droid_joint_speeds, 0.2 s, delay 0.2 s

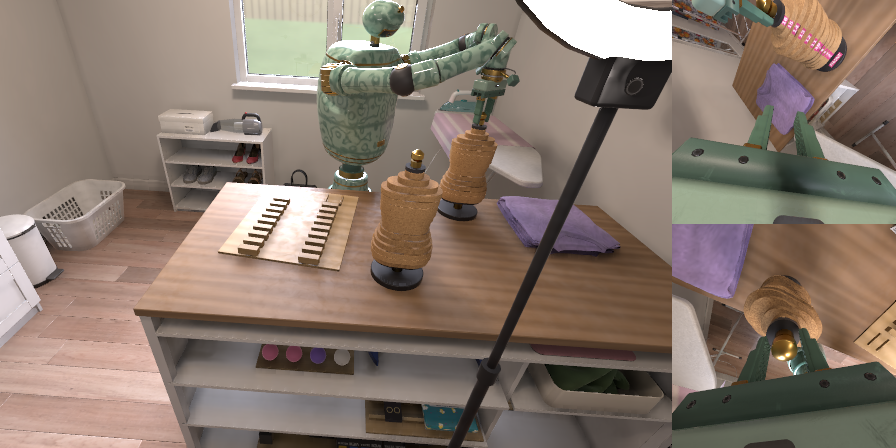R joints 103 11 -69 56 140 -145 -62, 587 -110 1153, 1 0 -100, -27 -96 0, 40. L joints 125 47 -94 108 117 -69 140, 533 116 1226, 50 -47 -73, -63 38 -68, 29. Torso joints 334. Base. Camera 934 -1308 1443, -52 67 -53, 77 63 5

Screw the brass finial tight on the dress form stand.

[0.02, 0.00, -0.03, -0.03, 0.02, 0.01, -2.03, 0.64, 0.01, 0.00, 0.00, -0.01, 0.01, -0.01, 0.00, 0.74, -0.004, 0.000, 0.000, 0.00]
